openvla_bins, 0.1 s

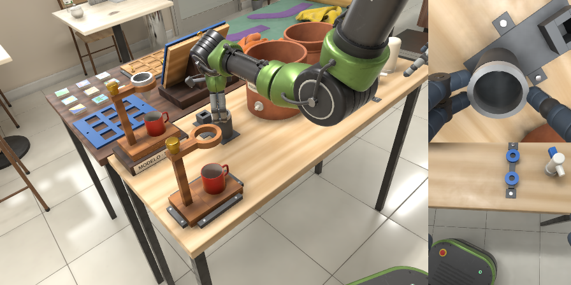R 560 -223 898, -26 49 84, 68 -52 51, 126, tips 0 -75 146, 12 74 147, -12 74 147. L 19 -90 978, 12 77 62, 2 -63 78, 50, tips 0 33 145, 12 -34 147, -12 -34 146. Camera 628, -12 -77 -63

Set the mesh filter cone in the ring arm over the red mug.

128 128 128 128 128 128 255 128 128 128 128 128 128 128 128 128 127 121 123 128 128 128 72 128 128 128 128 128 128 128 128 128
